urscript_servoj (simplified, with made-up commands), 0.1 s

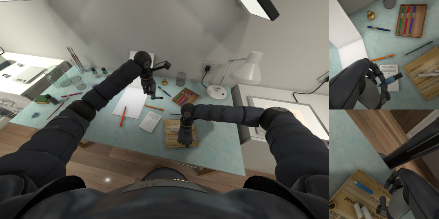R joints 59 35 -94 105 83 -83 -114, 350 -118 61, 22 7 -97, -97 -5 -23, 10, tips 17 29 106, 17 65 108, 6 43 74, -10 40 66, -21 39 60. L joints 60 19 -55 87 59 -106 58, 515 60 225, -57 -9 -81, -82 -3 58, 0, tips 17 -36 106, 19 -56 108, 6 -45 63, -10 -43 56, -21 -39 52. Torso joints 750. Base. Head 0 55. Camera 122 0 700, 57 0 -82, 0 -100 0
right: servoj([1.0376, 0.6045, -1.6396, 1.8370, 1.4513, -1.4454, -1.9849])
right: rq_move(227)
right: set_thumb([0.017, 0.029, 0.106])
right: set_index([0.017, 0.065, 0.108])
right: set_middle([0.006, 0.043, 0.074])
right: set_ring([-0.010, 0.040, 0.066])
right: set_little([-0.021, 0.039, 0.060])
left: servoj([1.0422, 0.3306, -0.9609, 1.5150, 1.0230, -1.8471, 1.0148])
left: rq_move(255)
left: set_thumb([0.017, -0.036, 0.106])
left: set_index([0.019, -0.056, 0.108])
left: set_middle([0.006, -0.045, 0.063])
left: set_ring([-0.010, -0.043, 0.056])
left: set_little([-0.021, -0.039, 0.052])
set_torso([0.750])
set_base([0.000, 0.000, 0.0000])
set_head([0.0006, 0.9672])

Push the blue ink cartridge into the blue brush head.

right: servoj([1.0093, 0.5525, -1.6476, 1.6387, 1.5595, -1.5101, -2.1116])
right: rq_move(239)
right: set_thumb([0.018, 0.031, 0.106])
right: set_index([0.018, 0.063, 0.107])
right: set_ring([-0.010, 0.041, 0.065])
right: set_little([-0.021, 0.039, 0.059])
left: servoj([1.0426, 0.3301, -0.9610, 1.5134, 1.0230, -1.8467, 1.0139])
left: set_thumb([0.018, -0.041, 0.103])
left: set_index([0.020, -0.050, 0.105])
left: set_ring([-0.010, -0.042, 0.056])
left: set_little([-0.020, -0.039, 0.053])
set_base([0.000, 0.000, -0.0002])
